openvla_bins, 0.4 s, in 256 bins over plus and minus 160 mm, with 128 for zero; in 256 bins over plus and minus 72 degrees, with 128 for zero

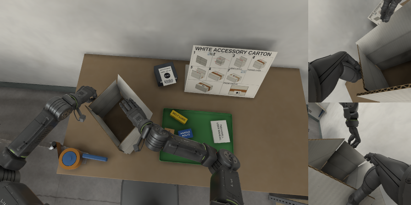R -101 61 820, -25 0 97, -58 -80 -15, 81, tips 13 -31 88, 17 110 90, 3 111 91, -11 111 88, -26 105 71. L -273 -20 863, 8 20 98, -50 85 -13, 0, tips 12 -35 104, 18 -42 105, 3 -41 105, -11 -43 103, -24 -44 92. Base. Camera 1066, 0 -32 -95

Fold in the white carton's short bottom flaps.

111 117 163 111 139 124 255 128 128 128 128 128 128 128 128 128 128 128 128 128 128 128 143 152 134 116 121 131 0 133 100 108 126 145 119 129 136 123 128 128 128 128 128 128 128 128 128
